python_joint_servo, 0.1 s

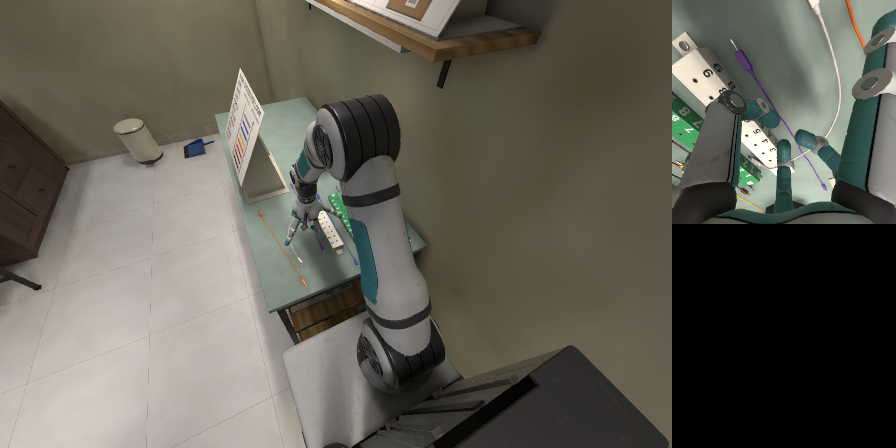R joints 0 30 109 0 38 -9, 575 -2 57, 4 0 -100, 99 15 4, 27, tips 0 -21 132, 113 -36 129, 13 17 132, -13 17 132, -112 -36 129. Torso joints 640. Base. Head -25 51. Camera 11 155 780, 57 -27 -78, -42 -91 0
arm.servo_j([0.007, 0.531, 1.905, 0.004, 0.666, -0.160])
arm.gripper.move(0.027)
arm.move_thumb(0.000, -0.021, 0.132)
arm.move_index(0.113, -0.036, 0.129)
arm.move_middle(0.013, 0.017, 0.132)
arm.move_ring(-0.013, 0.017, 0.132)
arm.move_little(-0.112, -0.036, 0.129)
torso.move(0.640)
base.move(0.000, 0.000, 0.000)
head.move(-0.438, 0.893)

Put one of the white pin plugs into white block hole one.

arm.servo_j([-0.037, 0.479, 1.998, -0.009, 0.639, 0.270])
arm.move_middle(0.013, 0.017, 0.133)
